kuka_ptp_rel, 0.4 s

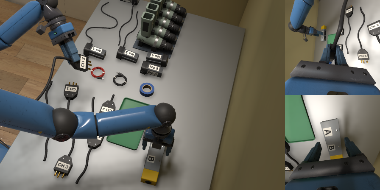R joints 22 42 51 0 -92 116, 627 -431 69, 0 0 -100, 67 -74 0, 76. L joints -12 19 107 52 -103 57, 503 -49 249, 1 -79 -61, -36 57 -74, 19. Torso joints 677. Camera 146 -894 1273, 38 46 -80, 83 -55 8

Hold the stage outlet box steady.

R: PTP_REL {A1 0.01, A2 -0.18, A3 0.43, A4 0.00, A5 -0.21, A6 -0.01}
L: PTP_REL {A1 0.95, A2 2.63, A3 -0.67, A4 -0.21, A5 -8.08, A6 0.72}
L: GRIP(0.0)
